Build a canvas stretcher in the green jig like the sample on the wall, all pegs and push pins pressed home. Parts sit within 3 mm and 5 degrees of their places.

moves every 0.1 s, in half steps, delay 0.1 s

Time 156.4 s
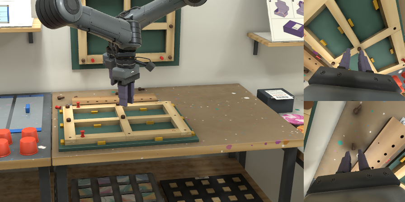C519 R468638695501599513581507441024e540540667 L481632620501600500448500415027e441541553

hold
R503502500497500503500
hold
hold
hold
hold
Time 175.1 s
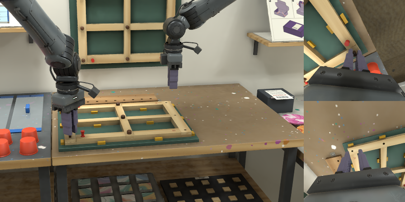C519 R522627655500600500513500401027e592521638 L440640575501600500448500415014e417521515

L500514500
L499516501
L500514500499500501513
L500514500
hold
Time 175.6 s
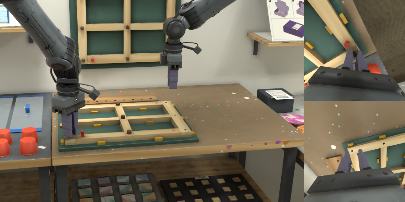C519 R522627655500600500513500401027e592521638 L440641575500600499448500414014e418522516

hold
hold
hold
L499496499
L497480500
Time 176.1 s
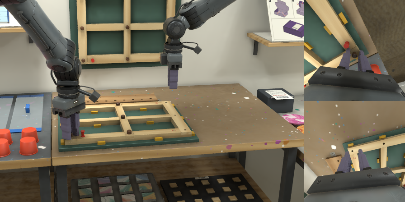C519 R522627655500600500513500401027e592521638 L440643575500600499448500415027e418522517

L500468503
R500500500 L507478516
L516496526
L514510523
L504520507
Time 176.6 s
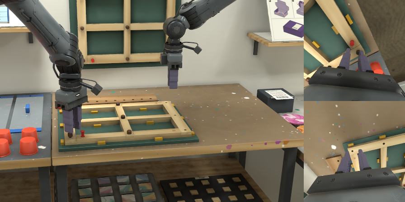C519 R522627655500600500513500401027e592521638 L442639579500600500448500415027e418522517

L500524500
L500528500
hold
L499522499
hold
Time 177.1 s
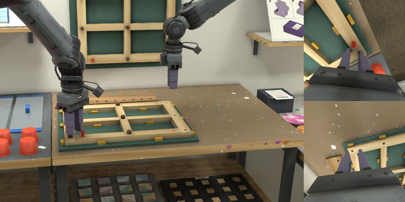C519 R522627655500600500513500401027e592521638 L443641579500600498448498415027e420524519

L500522500504500499500
hold
hold
R473498495500518514500 L500500500
R439496489498536530500 L498478504503502497515
R413494481493550542500 L495462524503506497500
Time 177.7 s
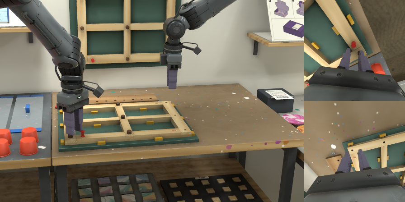C519 R520627655496600500508500400027e592521637 L443640579499600499448499415027e420524518

R399492481489558552500 L490458551501510499500
R397490482482560556500 L487468585501516501500
R399488483475560557500 L483480607500520500500e487544556
R401488486468556556500 L482488623500522500500
R407488486462552556500 L480490624500522500500
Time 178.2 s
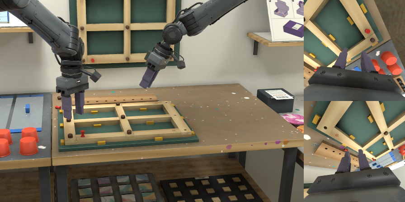C519 R493625650451587501460479411027e587524622 L440632596500600500438500421042e416528524

R414486491458548557500 L483490621500524500500
R422484494453544558500 L480490621500524500500
R429484498448538558500 L479488623500522500500
R436484503443530557500 L480490621501522499500
R438482504441524557500 L482494620501524499500
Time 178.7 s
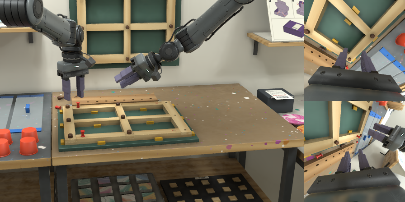C519 R470621648414550502455424453027e574532615 L435629630500600500423500437042e419541547

R440482507444518554500 L480500616500522500500
R440486507457512541500 L485512594500518500500
R445494506471506528500 L491522563500512500500
R466498499484500512500 L497518528500506500500
hold
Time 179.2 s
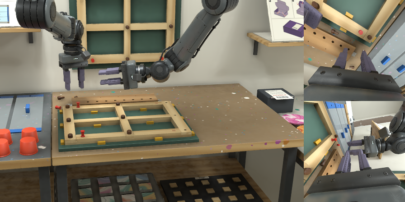C519 R454617650401510503490401498027e554542624 L431631657500600500412500452042e422546572

R503502497
hold
hold
hold
B499497496
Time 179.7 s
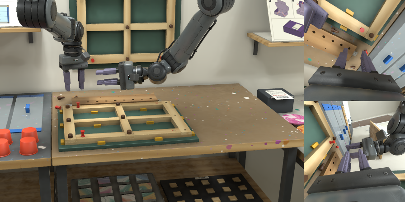C519 R453617650400509502491400500027e553543625 L431631658500600500412500453042e422546573

B494489483
B487477465
B482467449
B478461440
B477460438
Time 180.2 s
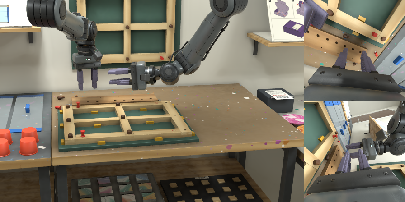C519 R468617652401509512491400501027e565543618 L447631662500600500408500461042e430546579

B479463443
B483470453
B489479467
B495491485
hold
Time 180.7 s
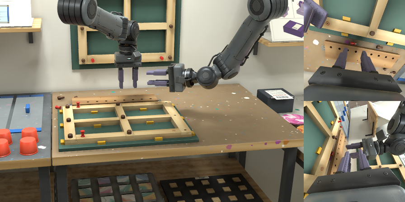C519 R500617652405510530491400503027e589543601 L482631667500600500402500480042e448546588

hold
hold
hold
hold
hold
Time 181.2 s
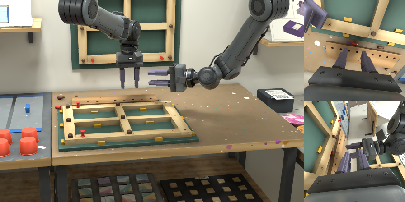C519 R500617652405509531491400503027e589543600 L482631667500600500402500480042e448546588

L500500500500500500497
hold
hold
hold
hold
L500500500500500500497
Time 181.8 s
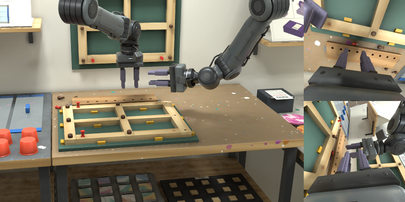C519 R500617652405509531491400503027e589543600 L482631667500600500402500480039e448546588

hold
hold
L500508497490500498500
L500526492472500494500
L502540487456500492500
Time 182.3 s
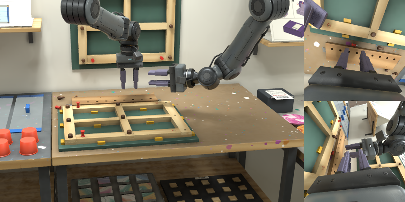C519 R500617652405509531491400503027e589543600 L481633666501600494402500480036e450546589

L502546482448500489500
L502540484454500489500
L504530490472500494500
L502524493487500498500
L499522496
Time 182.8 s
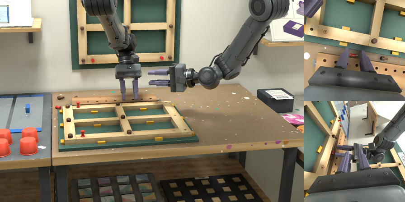C519 R500617652405509531491400503027e589543600 L482643663509591459402500480036e461543611

L499520499
L500520500
L500516500500500500497
hold
L500502500
